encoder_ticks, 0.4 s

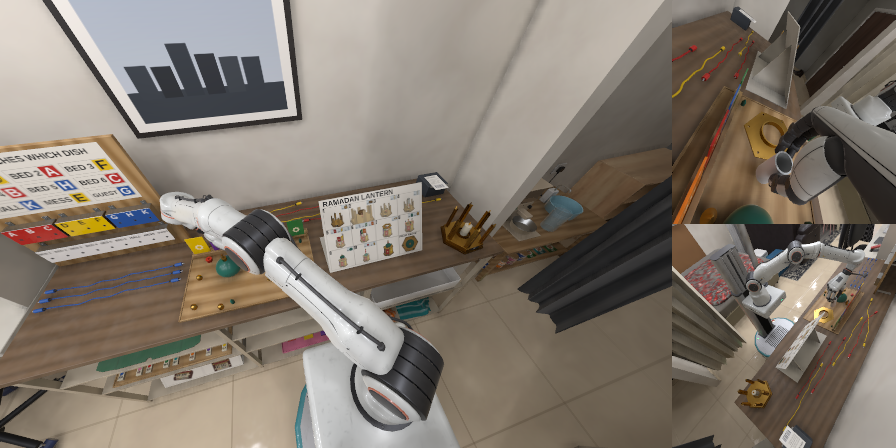R joints -40 61 52 -65 131 104, 569 327 877, -6 -4 -100, -35 -94 6, 34, tips 22 36 177, 34 92 178, 9 92 178, -14 58 84, -30 58 76. Torso joints 531. Base. Head -15 48. Camera 19 139 1596, 65 -17 -74, -26 -97 0
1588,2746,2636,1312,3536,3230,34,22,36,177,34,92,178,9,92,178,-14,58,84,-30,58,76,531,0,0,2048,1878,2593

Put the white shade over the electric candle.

1631,2586,2793,1288,3532,3198,20,23,49,174,33,86,177,9,86,176,-14,60,80,-30,59,72,531,0,0,2048,1878,2593
